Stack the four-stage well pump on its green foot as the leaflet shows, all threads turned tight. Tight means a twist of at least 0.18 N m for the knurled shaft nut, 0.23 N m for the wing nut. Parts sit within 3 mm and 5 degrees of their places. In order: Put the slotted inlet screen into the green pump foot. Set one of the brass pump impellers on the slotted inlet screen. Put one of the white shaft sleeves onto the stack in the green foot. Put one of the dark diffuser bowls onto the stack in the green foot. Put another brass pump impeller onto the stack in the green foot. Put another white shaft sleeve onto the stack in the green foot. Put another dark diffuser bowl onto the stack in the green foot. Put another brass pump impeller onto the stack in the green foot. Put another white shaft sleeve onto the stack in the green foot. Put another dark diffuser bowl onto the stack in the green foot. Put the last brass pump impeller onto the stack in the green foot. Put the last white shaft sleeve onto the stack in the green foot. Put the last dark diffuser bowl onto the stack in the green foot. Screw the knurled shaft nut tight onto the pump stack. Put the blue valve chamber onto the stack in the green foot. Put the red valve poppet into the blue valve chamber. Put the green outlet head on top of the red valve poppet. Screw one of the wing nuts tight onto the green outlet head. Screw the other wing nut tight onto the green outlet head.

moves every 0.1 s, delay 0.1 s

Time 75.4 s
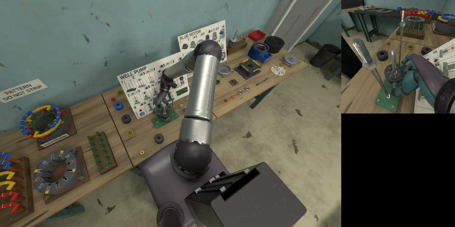C560 R490693359529583453415500448030t516516611i516577610m506545563r490542556l478542550e535585358 E469560

Rt500506499i500495499r500501500
Rt500501500i500499500r500501500
R501500498t500499502i500501503r500499500
Rt500496506i500503506r500499500
Rt499496508i500502507
Rt500497506i500503505
hold
Ri500501501
R499498501
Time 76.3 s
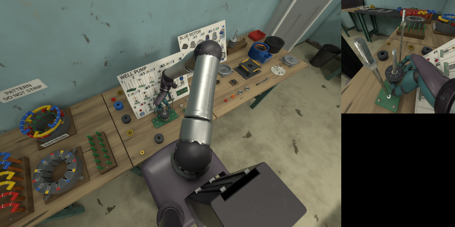C560 R490693359529583453415500448037t515511619i515582618m506545563r490542556l478542550e535585358 E469560

R496495506
R493492509
R494494508t500498499i500502501m500499505r500500503l501498502
Rt500497499i500503501m500498507r500499503l500498505
Rt500497499i500503500m500498507r500499507l500499504
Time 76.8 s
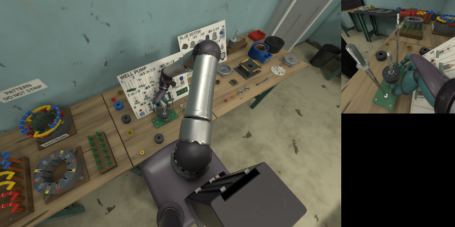C560 R489692362529583453415500448037t515511619i515582619m506545564r490542557l478541551e533585358 E469560

Ri500502500m500500506l500499506
Ri500502500m500500504
R500495499t500502495i500496492m500500503r500500504l501499504
R499481498t500504492i500496492
R493469494500498500500t500504492i500496492
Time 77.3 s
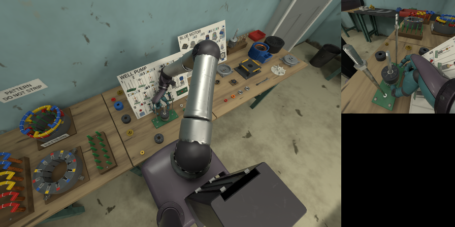C560 R488691362529583453415500448040t515509617i515584618m506543573r491541564l478539559e533585358 E469560

R478465486501493500500t500504495i500498497
R462471478501488500500t500503500i500496499r499500499
R451479472501485500500t500501499i500499500r499500500
R446485469500484500500t500503500i500496499m500500499r500500499l500501499
R445488467500484500500t501507499i501493498m500500497r500500497l500500498
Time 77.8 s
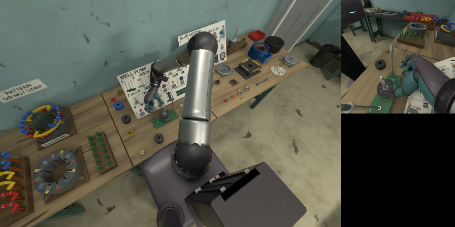C560 R477679356534584457422500438031t515515610i515578610m506543574r490540566l479539560e526576356 E469560

R445489467500484501500t501510499i501491497l501500497
R446489467501484501500t500497500i499503500m500500502r500500501l500500501
R446489467501484501500t500494498i499507500
R446489467501483501500l500500502
R448495469501483501500
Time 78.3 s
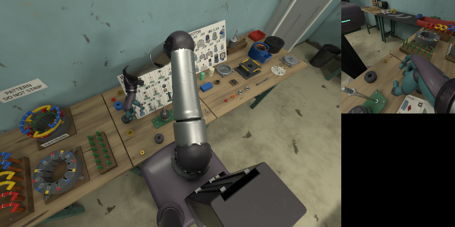C560 R454674342543584468440500420027t515517609i516576609m506543574r490540565l479539559e506575355 E469560

R456510474500482501500
R468527480500481502500
R483545488500481502500
R494553494501482502500
R499553498501484501500
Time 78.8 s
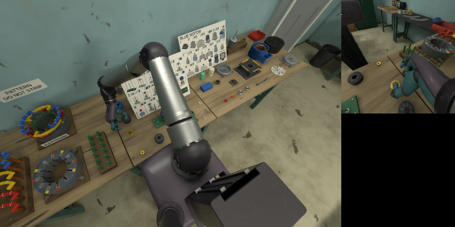C560 R436681333549585481464500407031t516515607i516579608m506543575r490540566l479539559e486585353 E469560

R501545499501486501500
R501535499500490501500
R501524499500493501500
R501513499
hold
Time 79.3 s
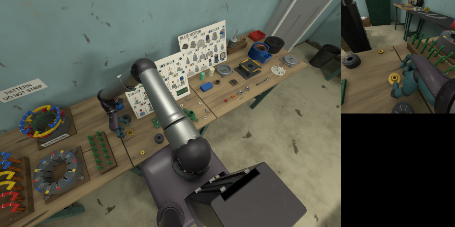C560 R436700332551586491483500401031t516515607i516579608m506543575r490540566l479539559e476600352 E469560

hold
hold
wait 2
R502499500
R503499500
hold
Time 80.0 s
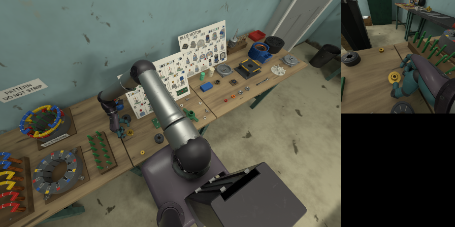C560 R436701332551586492484500401031t516515607i516579608m506543575r490540566l479539559e475601352 E469560

hold
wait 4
R504510500
R506519500
R506524500
R504519500
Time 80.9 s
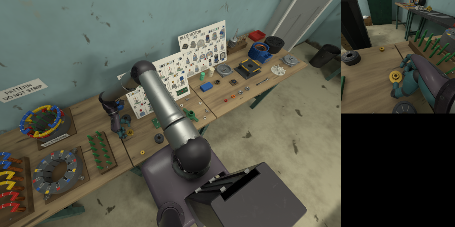C560 R436703333551586492484500401031t516515607i516579608m506543575r490540566l479539559e475602352 E469560

R502511500
hold
hold
Rt501505499i501495499
hold
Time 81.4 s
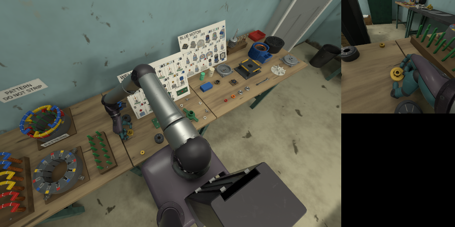C560 R437709333551586492484500401031t516515607i516579608m506543575r490540566l479539559e475606352 E469560

Rt500505499
Rt500504500i500495500
Rt499500500i500499500
Rt500503499i501497499m500500498r500500499l500500499
Rt500506499i501495498m500500497r500500497l501500497
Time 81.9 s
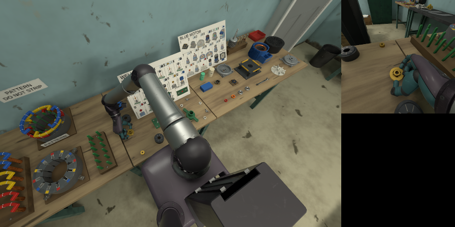C560 R437709333551586492484500401024t517519607i517573607m506543575r490540566l479539559e475606352 E469560

Rt500503499i500497499m500500497
Rm500500497r500500497
Rm500500497r500500497l500500498
R501499499500499500500m500500497l500500498
R501499499500494500500m500500497r500500497l500501498
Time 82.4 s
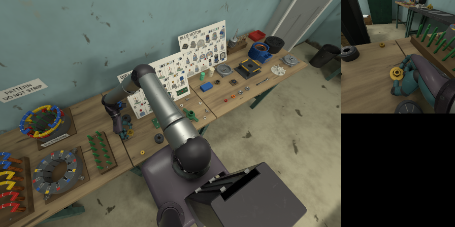C560 R438709333551586492484500401023t517520606i517573607m506543570r490540561l479539556e475606352 E469560

R501499499500488500500
R501499499500484500500m500500497r500501498l500501499
R501499499500482500500
R501499498500482500500
R501499498500483500500
